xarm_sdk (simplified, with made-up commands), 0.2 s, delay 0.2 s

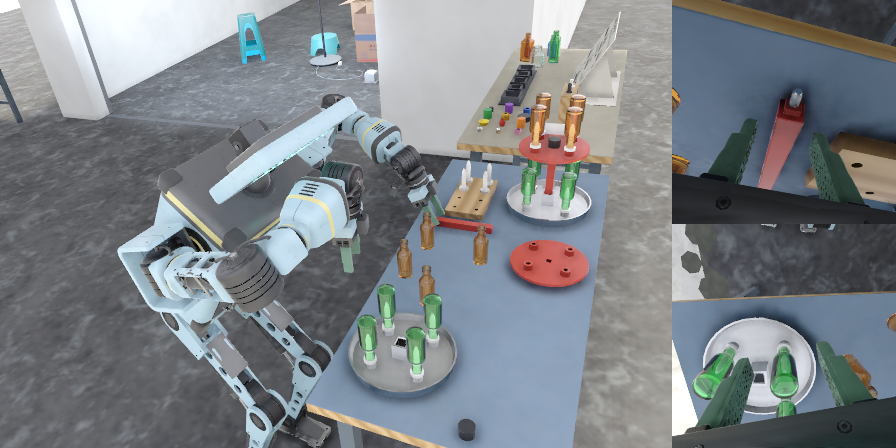R 392 17 221, 1 0 -100, -35 94 0, 60. L 355 524 29, 46 7 -88, -17 99 -1, 50. Base. Camera 1033 -815 995, -53 65 -54, 81 57 -11
right.set_servo_cartesian([392.3, 17.5, 220.7, -179.8, 0.6, -159.4])
right.set_gripper_position(467)
left.set_servo_cartesian([355.3, 524.0, 29.2, -179.4, 28.0, -170.0])
left.set_gripper_position(388)
base.move(0.0, 0.0, 0.0)

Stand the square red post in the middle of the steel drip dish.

right.set_servo_cartesian([392.4, 17.6, 220.8, -179.8, 0.5, -159.4])
left.set_servo_cartesian([355.1, 523.8, 18.7, -179.8, 28.4, -170.1])
base.move(0.1, 0.0, 0.0)
